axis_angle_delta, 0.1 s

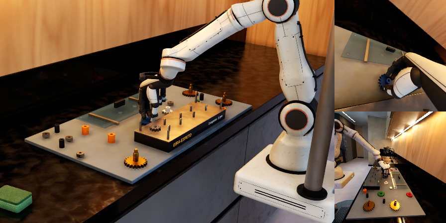R 627 34 46, -1 0 -100, 87 -49 -1, 27, tips 21 42 177, 34 90 178, 9 90 178, -14 57 94, -30 56 85. Base. Camera -362 1471 736, 50 -79 -36, -83 -55 5

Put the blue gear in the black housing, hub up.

position: 0.0 0.0 0.0; rotation: -0.03 -0.96 -0.28 0.2; gripper: 2.7; thumb: 0.0 0.0 0.0; index: 0.0 0.0 0.0; middle: 0.0 0.0 0.0; ring: 0.0 0.0 0.0; little: 0.1 0.0 0.0
base: 0.0 0.0 0.0
